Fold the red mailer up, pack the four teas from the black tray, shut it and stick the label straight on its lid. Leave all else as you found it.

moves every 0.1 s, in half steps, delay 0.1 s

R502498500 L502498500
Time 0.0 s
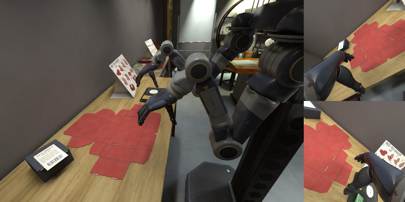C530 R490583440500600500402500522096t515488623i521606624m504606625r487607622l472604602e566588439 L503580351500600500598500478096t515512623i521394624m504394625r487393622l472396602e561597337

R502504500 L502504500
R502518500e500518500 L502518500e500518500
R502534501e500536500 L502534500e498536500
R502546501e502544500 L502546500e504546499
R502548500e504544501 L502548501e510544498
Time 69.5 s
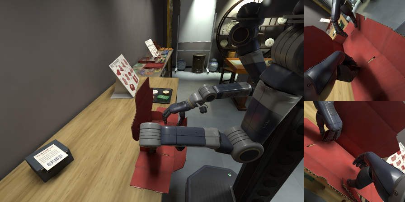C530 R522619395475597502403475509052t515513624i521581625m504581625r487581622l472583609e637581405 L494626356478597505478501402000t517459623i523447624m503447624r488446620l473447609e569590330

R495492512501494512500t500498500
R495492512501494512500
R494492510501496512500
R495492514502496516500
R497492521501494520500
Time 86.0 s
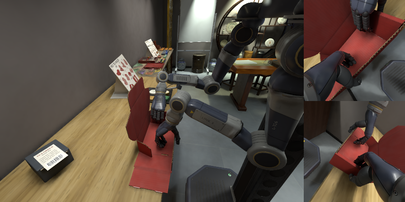C530 R509623411500600501479501402023t516531623i521569625m504570625r487569621l472568609e585587443 L517623365532594486586465462051t515485624i521421625m504419625r487420622l472419609e585592325

Rt500507499i500490498m500496499
Rt500507499i500489498m500495499 Lm500495502
R499500504t501509498i500488497m500495499r500499500 Li500478499m499496502
Rt501511497i499487497m500494499l500498500
Rt501512496i499486496m500493498r500498500 Lm499497501
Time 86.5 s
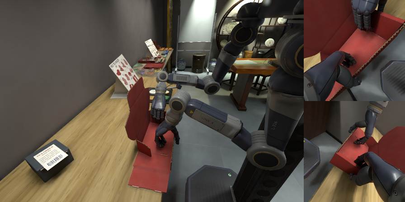C530 R509623411499600500479500402020t516533623i521568625m504568625r487568621l472566609e585587443 L517623366532594486586465462051t515485624i521420626m504418626r487420622l472419609e585592325

Rt501513496i499485496
Rt501514496m500493498 Li500479498m500498501
Rt501516495i500485496m501493498r500498500l500499500 Lt499500500
Rt501517494i500485495m501493497
Rt501518493i500484495m500492497r500498500l500498500 Lm500499500
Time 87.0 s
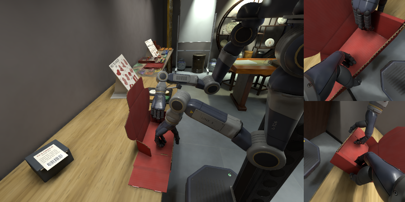C530 R509623412499600500479500402015t516535623i521565625m504565625r487566621l472564609e585587443 L517623366532594486586465461051t515485624i521421626m504419626r488420622l472419609e585592325

hold
Rt501518493i499485495r500497499 Lt501500500
Rt502519492i499486495m500494498 Lm500499500
Rt502520492i499486495l501499500
Rt502521491i499486495m501495498r500499500l501498500 Lm500500501
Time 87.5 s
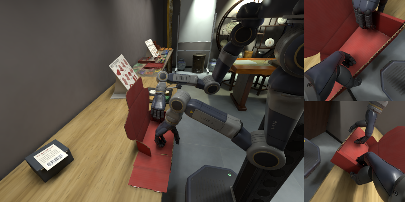C530 R509624412499600500479500402006t515538622i521559624m504560623r488562620l472562609e585587443 L517623366532594486586465462051t515486624i521421626m504419626r487420622l472419609e585592325

Rt502521491m501495499r500499500 Li500479498
Rt502522491i499486495l500498500 Lt500499500m500501500
R499500496t503524489i499485494m500494498r500498500
R499506496t503525488i499484493l500498500
R499510496t503527487i500483493m500493497
